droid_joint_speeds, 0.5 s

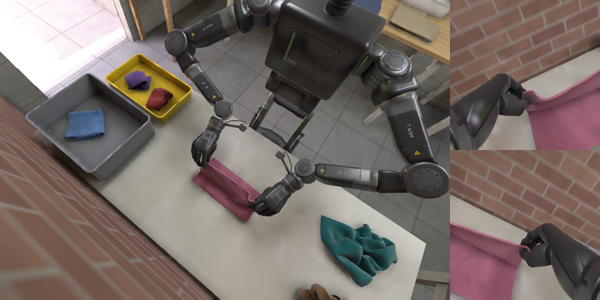R joints 56 44 -94 115 -16 -64 107, 484 -100 92, 47 22 -85, 88 -3 48, 0, tips 17 46 122, 23 57 125, 4 53 125, -13 50 121, -28 52 109. L joints 75 49 -118 113 -22 -51 129, 496 142 91, 45 -32 -84, -88 2 -48, 0, tips 20 -49 121, 20 -60 127, 5 -48 122, -13 -48 122, -27 -50 109. Torso joints 350. Base. Camera 719 106 892, -38 -20 -90, -60 80 7

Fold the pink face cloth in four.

[-0.22, -0.05, -0.09, 0.02, -0.39, -0.21, 0.09, 1.00, 0.000, 0.000, 0.000, 0.000, 0.000, 0.000, 0.000, 0.000, 0.000, 0.000, 0.000, 0.000, 0.000, 0.000, 0.000, -0.25, 0.01, -0.01, 0.01, -0.38, -0.20, 0.12, 1.00, 0.000, 0.000, 0.000, 0.000, 0.000, 0.000, 0.000, 0.000, 0.000, 0.000, 0.000, 0.000, 0.000, 0.000, 0.000, 0.001, 0.000, 0.000, 0.000]
